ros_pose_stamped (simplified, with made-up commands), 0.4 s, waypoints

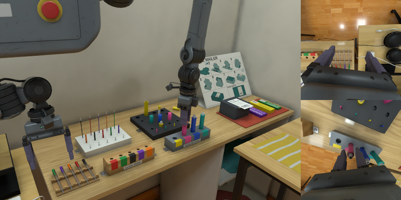R 132 -555 117, 0 0 -100, 64 -77 0, 29. L -12 -13 170, -24 -6 -97, 4 100 -7, 94. Base. Camera -661 -22 624, 83 -38 -40, -41 -91 2
right_pose: {position: {x: 0.1319, y: -0.5549, z: 0.1170}, orientation: {x: 0.940, y: 0.342, z: -0.001, w: 0.000}}
right_gripper: {position: 0.0295}
left_pose: {position: {x: -0.0116, y: -0.0127, z: 0.1702}, orientation: {x: -0.025, y: -0.992, z: 0.032, w: 0.118}}
left_gripper: {position: 0.0940}
base: {forward: 0.0000, left: 0.0000, turn_left: 0.000}

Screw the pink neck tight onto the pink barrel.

right_pose: {position: {x: 0.1314, y: -0.5551, z: 0.1169}, orientation: {x: 0.923, y: 0.385, z: 0.000, w: -0.001}}
right_gripper: {position: 0.0115}
left_pose: {position: {x: -0.0113, y: -0.0127, z: 0.1701}, orientation: {x: -0.025, y: -0.992, z: 0.032, w: 0.118}}
base: {forward: -0.0001, left: 0.0000, turn_left: 0.000}
